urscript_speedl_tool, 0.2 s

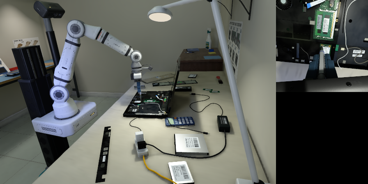R -29 411 1134, 1 100 0, -2 0 -100, 11. Base. Camera 505, -3 35 94, 100 9 0

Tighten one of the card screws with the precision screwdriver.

speedl(in_tool([0.004, -0.011, 0.000, -0.01, -0.01, 2.23]), a=5)
rq_move(254)
set_base([0.000, 0.000, 0.00])
